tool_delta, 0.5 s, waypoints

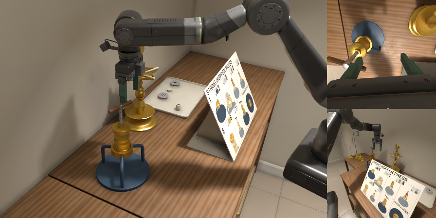R -88 499 864, 0 100 -1, 32 1 95, 88. Base. Camera 1596, 2 54 84, 100 -4 0

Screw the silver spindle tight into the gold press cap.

R468471501500500494499 B500500500
